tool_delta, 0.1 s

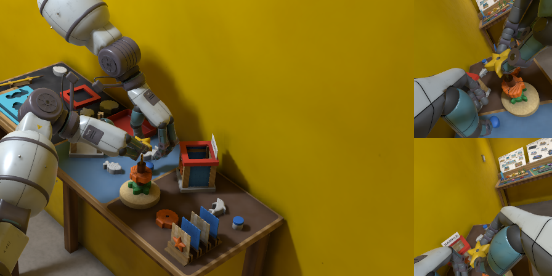R -73 996 1351, 55 60 58, 73 0 -69, 14, tips 21 32 153, 24 79 155, 9 54 84. L -41 1079 1457, 0 100 0, -89 0 45, 34, tips 22 -31 153, 34 -85 155, 9 -85 155. Base. Camera 1166, 6 58 81, 100 -10 0

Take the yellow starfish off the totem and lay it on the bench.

R494480488500500500486t501511498i501489497m500500496 L516488479500500512499t500500500i500500500m500500500 B500500500
